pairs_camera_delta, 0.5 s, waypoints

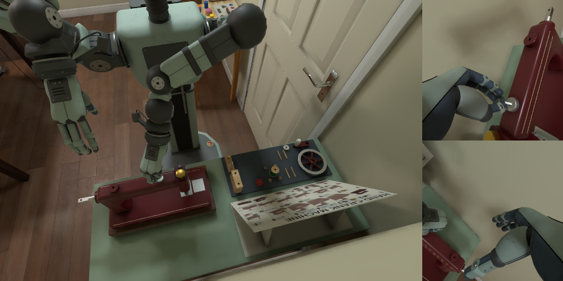R -248 -24 453, 0 53 85, 24 82 -51, 81, tips 13 -10 103, 18 89 104, 3 90 105, -11 90 102. L -163 95 632, 3 56 83, 29 -80 53, 11, tips 13 -27 104, 20 -49 105, 5 -52 105, -8 -36 48. Base. Camera 849, 0 -53 -85

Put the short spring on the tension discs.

R: position x=+0 y=+0 z=+0 rotation rx=+0.0 ry=-0.1 rz=+0.1 | L: position x=+0 y=+0 z=+1 rotation rx=+0.3 ry=-1.7 rz=+1.1 grip=-11 thumb thumb_x=+0 thumb_y=-6 thumb_z=-1 index index_x=+0 index_y=+0 index_z=+0 middle middle_x=+0 middle_y=+5 middle_z=-3 ring ring_x=+0 ring_y=+0 ring_z=+0 | base forward=+0 left=+0 turn_left=+0.0
